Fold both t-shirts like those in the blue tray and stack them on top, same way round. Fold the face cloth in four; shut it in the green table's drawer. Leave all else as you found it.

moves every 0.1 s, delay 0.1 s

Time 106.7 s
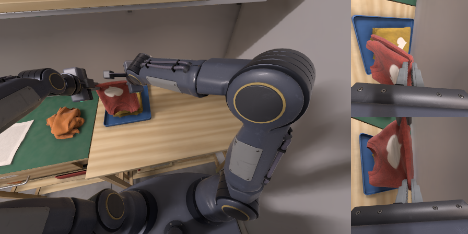C555 R445599365451566557484429568007e531535284 L413599357501569573484428568007e416536239 E491554

R501499501501500500500
hold
R501499499
hold
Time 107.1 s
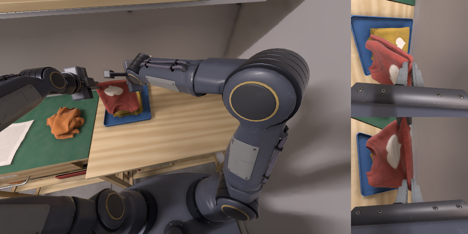C555 R445599366451565558484428568007e531536284 L412599359501569573484428568007e416536241 E491554

hold
L501498498
hold
hold
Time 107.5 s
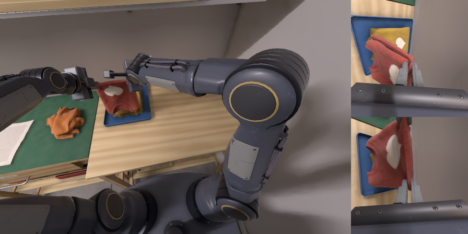C555 R444599366451565558484428568007e531536284 L412599358501569573484428568007e416536241 E491554

hold
hold
hold
hold
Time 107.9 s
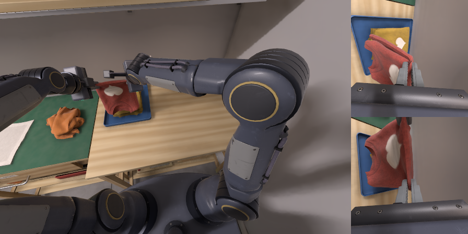C555 R444599366451565558484428568007e531536284 L412599358501569573484428568007e416536240 E491554

hold
hold
hold
hold
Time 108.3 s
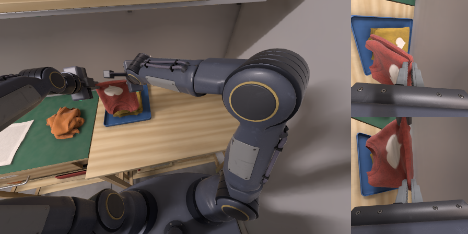C555 R444599366451565558484428568007e531536284 L413599358501569573484428568007e416536240 E491554

hold
hold
R501501500 L501501500
R500504501 L500504501
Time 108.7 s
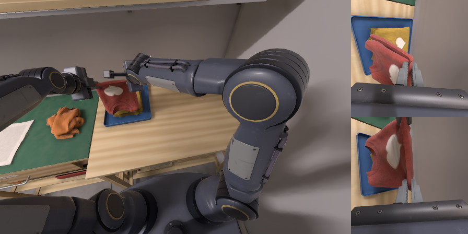C555 R444599366451565558484428568007e531536284 L413599358501569573484428568007e416536240 E491554

R500507502499500500500 L499507502
R499509503 L498508503499500500500
R499510504499500500500 L498510504
R498512506498500499500 L498512506498500500500
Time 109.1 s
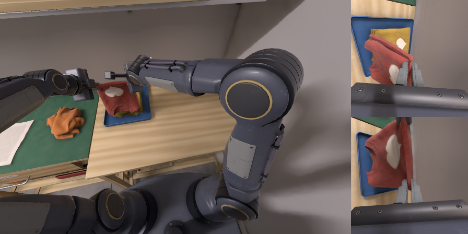C555 R444602367451566557484429568007e529536286 L412601359501569572484429568007e415536242 E491554

R498513508 L498514508498500499500
R498515510498500500500 L498514510498500499500
R498514512497500500500 L497513512497499499500
R498513514496499500500 L497512514497499499500
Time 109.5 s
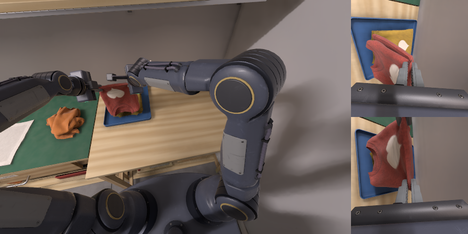C555 R443607370452568556484431570007e527539290 L411607363502571570484431570007e412537248 E491554

R498513515496499500500 L497513515496500499500
R498513515496499500500 L497514515496500499500
R497513515496499500500 L497513515496500499500
R498513516496499500500 L497513515495500499500
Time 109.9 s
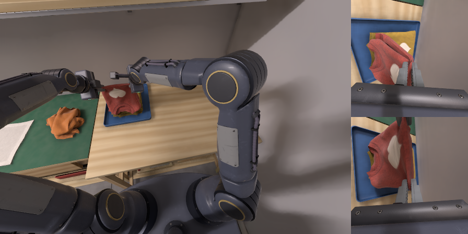C555 R441613377451571551483435574007e525543299 L409613369503575566483435574007e409540257 E491554

R498514515496499500500 L497513515495500499500
R497513514497499501500 L498513515495500499500
R497513514497499501500 L497513515495500499500
R498512514497500500500 L497512514495500499500
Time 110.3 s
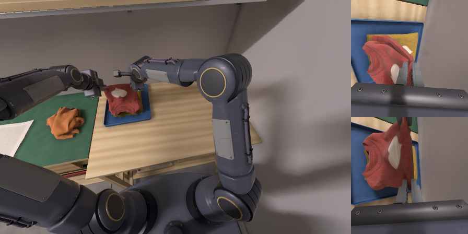C555 R440619383451574546482439577007e524549307 L408619376504579561482441579007e406544267 E491554

R499508509497500500500 L498507508
L500502502499499500500
hold
hold
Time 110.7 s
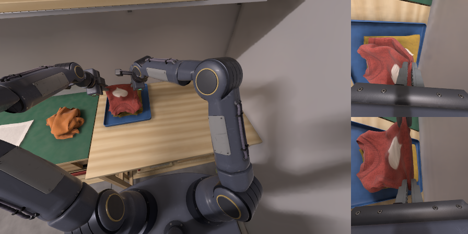C555 R439623387450575543482442580007e523553312 L407623380505582557481445581007e405547272 E491554

hold
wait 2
R500505506499499500500 L500504505497500499500
R499511512497499500500 L498510512495500499500
R498515516496499500500 L497515516494500499500
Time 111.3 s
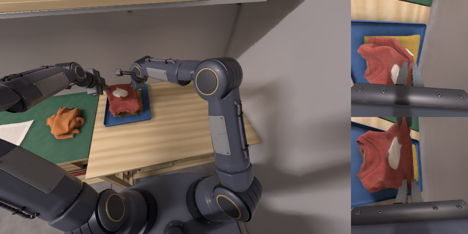C555 R438623388450575543481442580007e523554313 L406623381505583556481446582007e405547274 E491554

R497514514496499501500 L497514514495500499500
R498513513497499501500 L497513513495500499500
R498513513497500501500 L497513514495500499500
R498514515497500500500 L498514514494500499500
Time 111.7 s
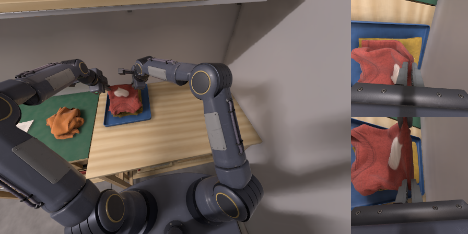C555 R437630394449577538481447583007e522562320 L405629387506587549480453586007e404553283 E491554

R497515514496499500500 L498515514495500499500
R498515514496499501500 L497514513495500499500
R498514513497499501500 L497514513495500499500
R498513513497499501500 L498513513495500499500
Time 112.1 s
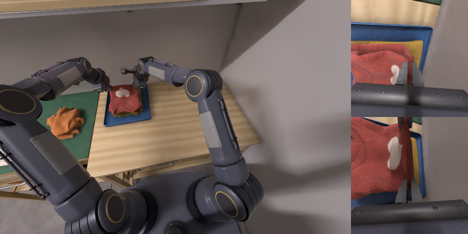C555 R436636400448579533480452585007e519571326 L404636393508590542480460589007e404561293 E491554

R498513512497499500500 L498514513495500499500
R499513511497500500500 L498512511495499499500
R499511509498500500500 L498511509496499499500
R499509508498500501500 L499508507497500499500
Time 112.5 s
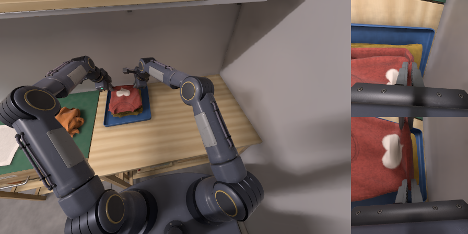C555 R434642406448580529479455587007e516581330 L402642398509593535479467592007e405569301 E491554

R499507507 L499507506497500500500
R500506505499500500500 L500505505498500500500
R501503503499500500500 L500504503498500500500
L500501501
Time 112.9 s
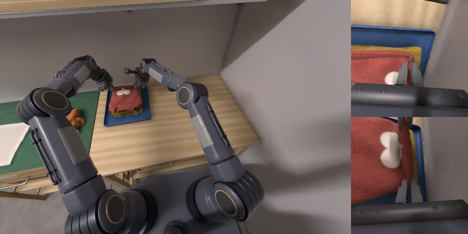C555 R434646409447581527480457588007e513588331 L402645401510594531478471593007e406575306 E491554

hold
hold
hold
R501500499 L501499499
hold
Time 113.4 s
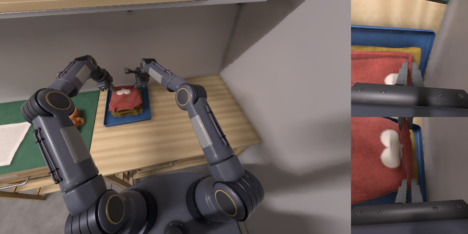C555 R433646409447581527480458588007e512590332 L401646402510595530478472594007e407576307 E491554

R501499499500500500509 L501499499500500500510
L501499499500500500509
R502499498
hold
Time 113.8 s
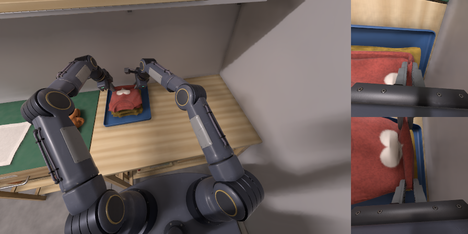C555 R433646410447581526480458588016e512590332 L401646402510595530478472594016e407576307 E491554

R501499499500500500505 L501499499500500500504
R500498501501500501500 L501498501501500500500
R500498503502500501508 L500497503502500500512
R501496505504500501500 L500496505503500501500
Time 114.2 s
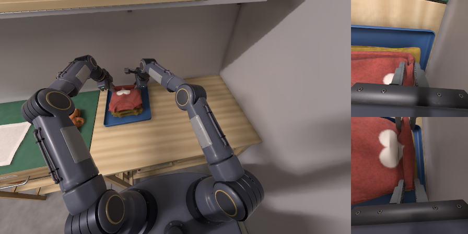C555 R433646410447580527480457588028e512590332 L401646402510594531478472593027e407576307 E491554

R500496506505500501508 L499496506503500501509
R499495508506500501500 L499495508503500501500
R499496508505500501508 L499495508504500501508
R499495507505500502500 L499495508504500501500
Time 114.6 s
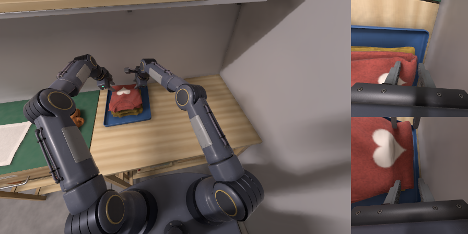C555 R433645413446578532480451585044e512590332 L400644406509593535479468592044e407577308 E491554

R500495507506500502505 L498495507504500501504
R500496506505500501500 L499496506
R500496504504500501500 L500496504502500501500
R501492502 L499493502502500501500
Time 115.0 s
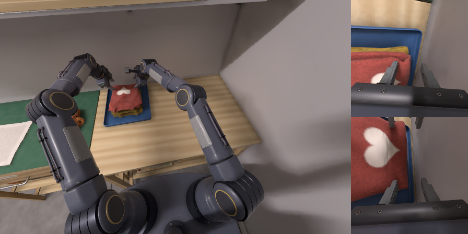C555 R432643416445574537481445581050e512591332 L400643409509592539479464591050e407578309 E491554

R504488501502500501500 L498488499503500500500
R505483500503500501500 L497483498503500500500e495497495
R506481500 L496480498503500501500
R506479500503500500500 L497479499503500501500
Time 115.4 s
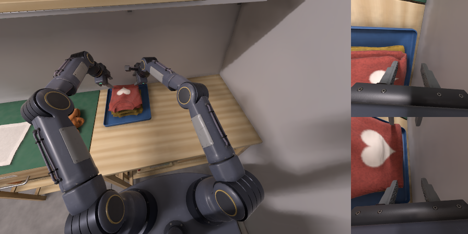C555 R433638417444572540482442579050e514588332 L398638409508590542479460589050e406576307 E491554

R505479500503500500500 L497479499503500501500
R505482500503500501500 L497481498
R504486500502500501500 L498485498502500501500
R504491500 L499491499
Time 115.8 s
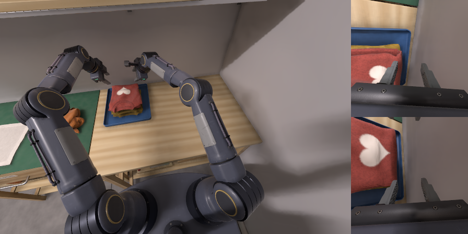C555 R435631418443570543482439577050e516583331 L396630409507589545480457588050e406573305 E491554

hold
R501499499
hold
hold
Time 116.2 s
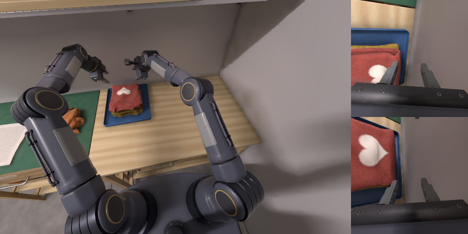C555 R435629418443570543482438577050e516582330 L396629409507588546480456587050e406572304 E491554

R503498497499501500500 L499497496499501501500
R505497495498502500500 L497496492498503503500
R507495492496503500500 L494494488498505505500
R508494490495505500500 L493493485497506506500
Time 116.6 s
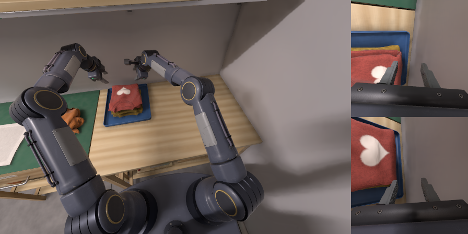C555 R436629417444571543483440578050e517581330 L395628408506589545482457588050e406572304 E491554

R511493488494506499500 L490490482496507507500
R513493486493507499500 L488490479495508508500
R515492483491508499500 L485489475494510510500
R516491480490509499500 L483488473493511512500
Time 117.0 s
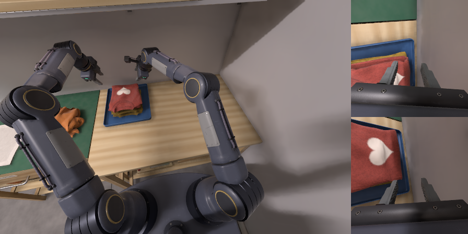C555 R440627412448575541490448585050e519574327 L390625400501592539497461592050e405568300 E491554

R518491478489509499500 L480487470493512513500
R520491477489510499500 L479487469493513513500
R521492476488510499500 L477488468492513513500
R521491476488511499500 L478489468492513513500
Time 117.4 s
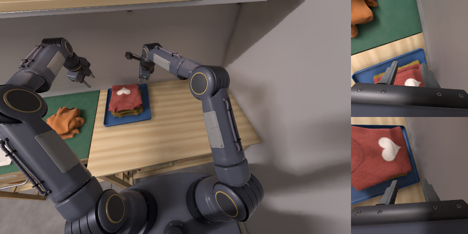C555 R447623404455582536502461592050e522566323 L382620388490595531520472594050e404561294 E491554

R522493476488510498500 L478491469492513514500
R522493474488510498500 L477492469492514514500
R523494474488510499500 L476493469492513514500
R523495474488511499500 L475494469493513513500
